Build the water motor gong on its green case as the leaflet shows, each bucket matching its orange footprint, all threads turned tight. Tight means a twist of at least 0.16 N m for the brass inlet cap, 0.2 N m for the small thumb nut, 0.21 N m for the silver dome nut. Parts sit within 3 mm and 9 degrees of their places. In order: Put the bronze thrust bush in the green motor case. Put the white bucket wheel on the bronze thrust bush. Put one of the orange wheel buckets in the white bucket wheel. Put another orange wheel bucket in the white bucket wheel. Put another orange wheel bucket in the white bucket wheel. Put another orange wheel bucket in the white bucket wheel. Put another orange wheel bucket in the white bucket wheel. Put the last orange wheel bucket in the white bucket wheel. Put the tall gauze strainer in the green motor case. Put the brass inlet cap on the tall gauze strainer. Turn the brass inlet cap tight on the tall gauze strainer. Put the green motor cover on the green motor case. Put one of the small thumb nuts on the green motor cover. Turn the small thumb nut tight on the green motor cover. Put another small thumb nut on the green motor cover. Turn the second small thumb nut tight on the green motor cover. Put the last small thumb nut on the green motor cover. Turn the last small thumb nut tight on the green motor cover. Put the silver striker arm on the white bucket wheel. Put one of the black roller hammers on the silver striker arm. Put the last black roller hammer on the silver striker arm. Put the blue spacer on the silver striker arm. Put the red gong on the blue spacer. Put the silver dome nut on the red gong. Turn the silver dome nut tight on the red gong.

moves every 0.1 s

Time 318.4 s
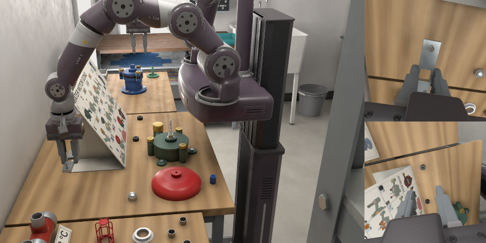C526 R459600622501600501600499509035e509500600 L421642478499600500600501509025e467533489

B481495500
B468491500
B457488499
B447486499
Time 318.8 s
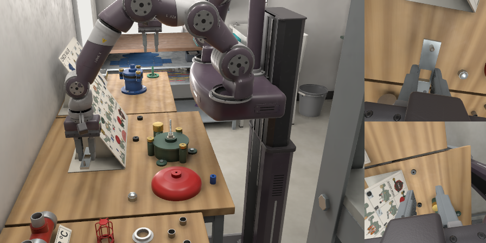C526 R474600628501600501600499509035e522500605 L436642484499600500600501509025e479532494

B441485499
B440484500
B441484500
B445485500
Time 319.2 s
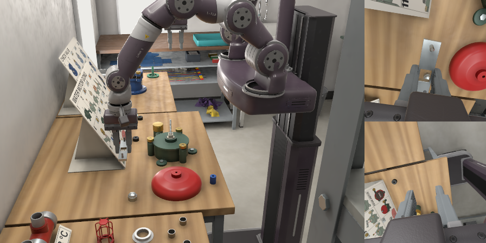C526 R499600638501600501600499509035e546500615 L461642494499600500600501509025e503533503

B455488499
B465490499
B476493500
B489497500
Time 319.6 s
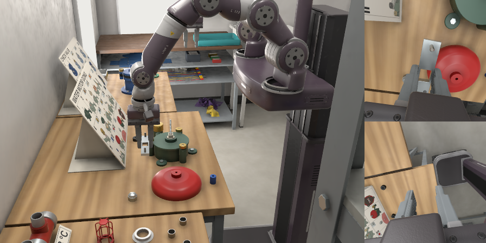C526 R513600644501600501600499509035e561500621 L475642500499600500600501509025e518533510

hold
hold
hold
hold
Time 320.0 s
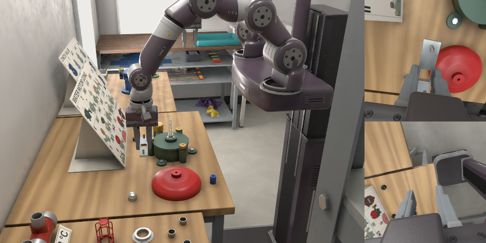C526 R511600644501600501600499509035e562500622 L473643500500600500600500509025e519533510

hold
hold
hold
hold
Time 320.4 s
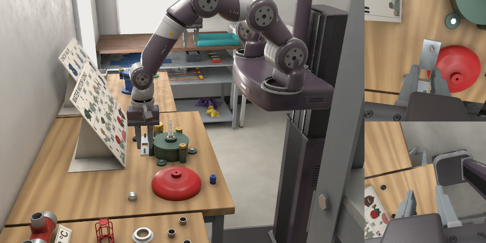C526 R512600644501600501600499509035e562500622 L474642500499600500600501509025e519533510

L502490504
L506481510
L512477522
L517479534
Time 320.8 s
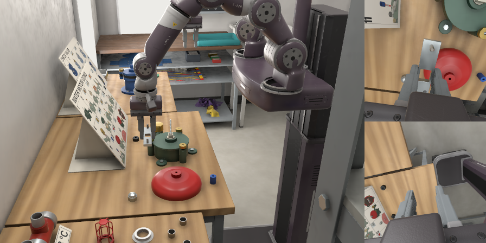C526 R512600644501600501600499509035e562500622 L477635507499600499600501509025e522527513

L520484542
L522489547
L523494548
L523498546501500499500
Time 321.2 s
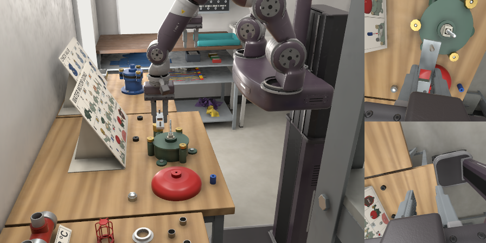C526 R512600644501600501600499509035e562500622 L485632527499600499600501509025e528520524

L521502541
L518505534
L513507524
L508508516
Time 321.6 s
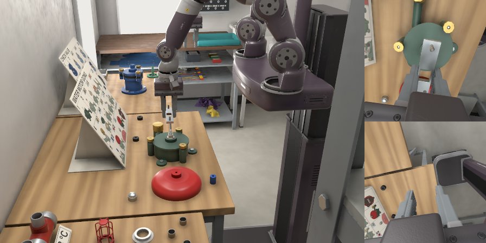C526 R512600644501600501600499509035e562500622 L491634540499600500600501509025e531520532

L504506507
hold
hold
hold
hold
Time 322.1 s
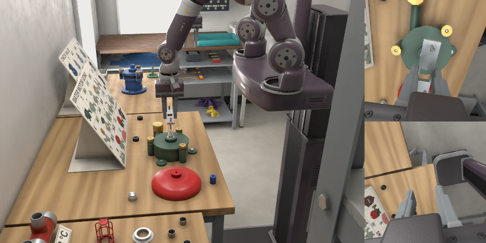C526 R512600644501600501600499509035e562500622 L492635541499600500600501509025e530521534

hold
L501508501498500497500
L501519502496500495500
L500528502496500495500
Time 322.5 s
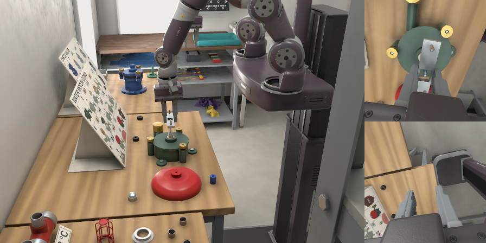C526 R512600644501600501600499509035e562500622 L492641541505600497599496509025e527524535

L500531501498500496500
L500527500499500498500
L501518500
L502508500
